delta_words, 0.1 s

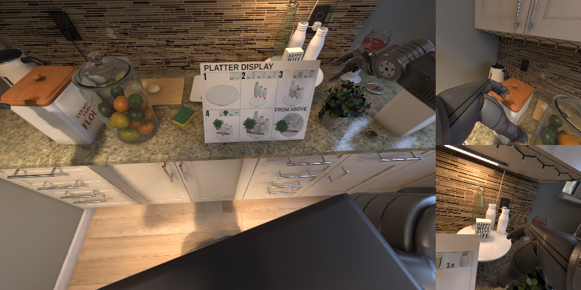R 409 326 539, -32 84 43, 50 -23 84, 74, tips 12 -4 105, 20 82 105, 5 83 105, -8 34 55, -18 32 50. L -523 258 312, 43 61 66, 81 6 -58, 74, tips 12 4 105, 20 -83 106, 5 -83 106, -8 -34 55, -18 -32 50. Base. Head -19 55. Camera 574, 0 82 57, 100 0 0

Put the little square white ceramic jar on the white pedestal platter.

R right 0t500500500i500500500m500500500r500500500l500501499 L right 0 tipaway 0i500499500m500500500r500500499l500500500 B517563454
